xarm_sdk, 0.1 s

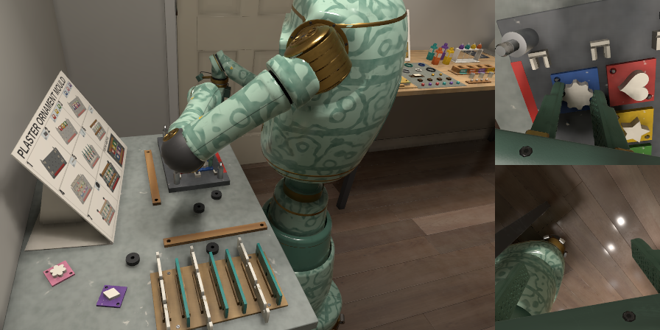R 355 -384 -9, 0 0 -100, 0 -100 0, 110. L 314 37 41, -1 0 -100, 100 6 -1, 29. Base. Camera 109 925 679, 7 -81 -58, -99 -14 8
right.set_servo_cartesian([355.5, -384.1, -9.4, -180.0, 0.0, 0.0])
right.set_gripper_position(850)
left.set_servo_cartesian([313.7, 37.1, 41.0, -179.5, 0.2, 93.2])
left.set_gripper_position(227)
base.move(0.0, 0.0, 0.0)

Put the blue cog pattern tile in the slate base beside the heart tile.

right.set_servo_cartesian([355.6, -384.0, -9.5, -180.0, 0.0, 0.0])
left.set_servo_cartesian([314.0, 37.0, 39.5, -179.5, 0.2, 93.2])
left.set_gripper_position(155)
base.move(0.1, -0.2, 0.0)
